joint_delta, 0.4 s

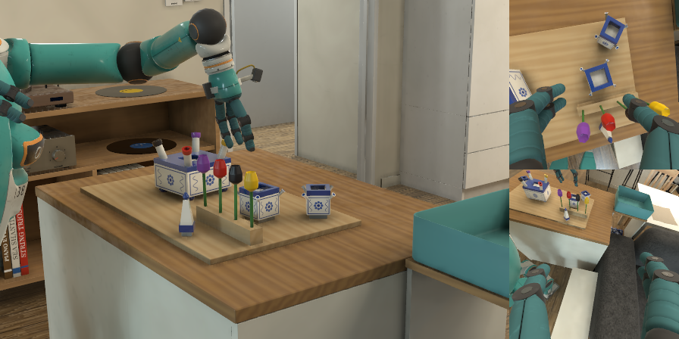R joints -31 48 118 135 -43 98 -113, 155 -406 334, 69 30 -66, 56 -79 22, 126, tips 0 -75 146, 12 74 147, -12 74 147. L joints 101 36 -51 87 -109 100 -15, 576 23 173, 25 -7 -97, 14 -98 11, 84, tips 0 51 145, 12 -50 147, -12 -50 147. Torso joints 419. Base. Camera 292 -1537 537, 19 95 -26, 98 -20 -2

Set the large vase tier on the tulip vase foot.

R500500501500501500500500 L549420419388446516637501t500499501i500500500m500500500 B500500500
